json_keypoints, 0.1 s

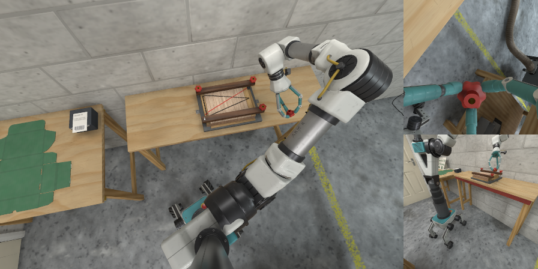R 207 -623 989, -65 -17 -74, -76 24 61, 30, tips 0 -19 198, 18 12 198, -20 12 198. Base. Head -34 69. Camera 100 -53 1788, 30 -19 -94, -56 -83 -1
{"arm": {"points": [285.4, -602.2, 1077.7, 226.0, -629.1, 974.0, 188.5, -617.1, 1004.2], "thumb": [0.0, -18.9, 197.7], "index": [18.1, 11.7, 198.2], "middle": [-19.6, 12.2, 198.4]}, "base": [0.0, 0.0, 0.000], "head": [-0.599, 1.201]}

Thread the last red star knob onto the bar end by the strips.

{"arm": {"points": [283.2, -600.2, 1078.6, 230.5, -629.5, 969.6, 179.9, -613.2, 1010.2], "thumb": [-1.0, 14.8, 184.8], "index": [-32.9, -12.9, 169.3], "middle": [35.3, -17.7, 162.6]}, "base": [4.3, -5.3, 0.000]}
